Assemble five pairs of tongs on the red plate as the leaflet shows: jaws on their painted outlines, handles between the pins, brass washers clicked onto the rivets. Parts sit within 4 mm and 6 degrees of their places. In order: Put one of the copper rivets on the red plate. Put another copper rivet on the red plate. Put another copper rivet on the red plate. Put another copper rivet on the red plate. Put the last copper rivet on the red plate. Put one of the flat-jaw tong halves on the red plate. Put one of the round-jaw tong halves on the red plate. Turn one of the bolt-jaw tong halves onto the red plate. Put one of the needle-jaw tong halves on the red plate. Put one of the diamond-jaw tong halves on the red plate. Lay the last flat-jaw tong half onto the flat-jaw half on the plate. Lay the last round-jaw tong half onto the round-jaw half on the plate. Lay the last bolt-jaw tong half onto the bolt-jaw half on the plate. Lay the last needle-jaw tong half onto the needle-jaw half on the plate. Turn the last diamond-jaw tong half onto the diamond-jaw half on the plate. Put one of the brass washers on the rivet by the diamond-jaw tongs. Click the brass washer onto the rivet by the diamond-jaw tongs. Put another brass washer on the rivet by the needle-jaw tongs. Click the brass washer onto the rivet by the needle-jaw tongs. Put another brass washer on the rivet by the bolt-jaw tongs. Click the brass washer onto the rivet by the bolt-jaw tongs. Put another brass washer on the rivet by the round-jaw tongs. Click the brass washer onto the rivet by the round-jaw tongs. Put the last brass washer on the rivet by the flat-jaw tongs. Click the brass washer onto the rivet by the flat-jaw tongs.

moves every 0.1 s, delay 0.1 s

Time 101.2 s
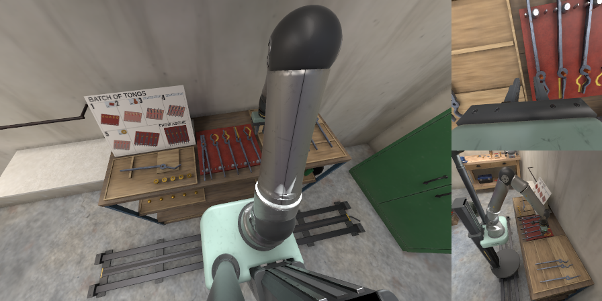C558 R546656372500600500401500488028e528532312

R552500515
R551501516
R552500516
R552500516
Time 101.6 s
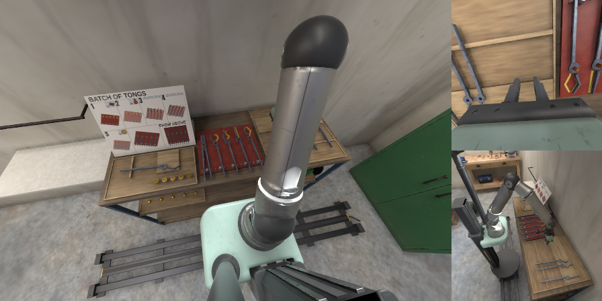C558 R569656379500600500401500488028e537537320

R552500515
R550503515
R546507514
R535510511
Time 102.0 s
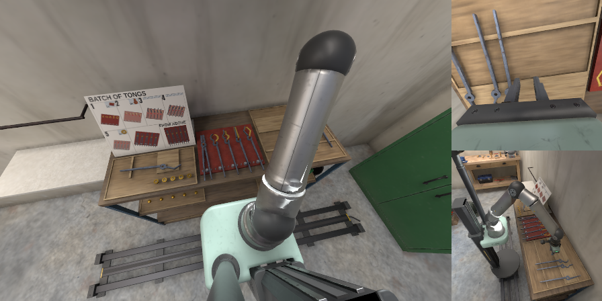C558 R592656386500600500401500488028e549545327

R520512506
R508510503
R503505501
hold
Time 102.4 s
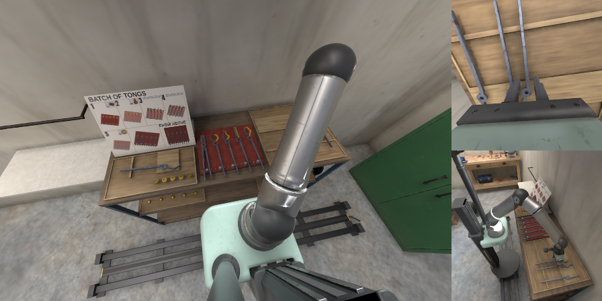C558 R603661389500600500401500488028e556551331

hold
hold
R499505499
R498511497
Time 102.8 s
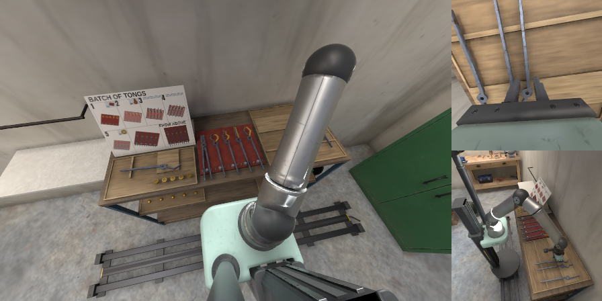C558 R603662389500600500401500488028e556551331

R499514498
R500512499
R500509500
R500505500
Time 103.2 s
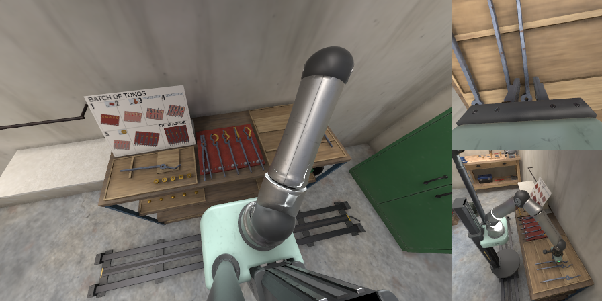C558 R603667388500600500401500488028e557553333

R500502500
hold
R500500500500500500472
hold
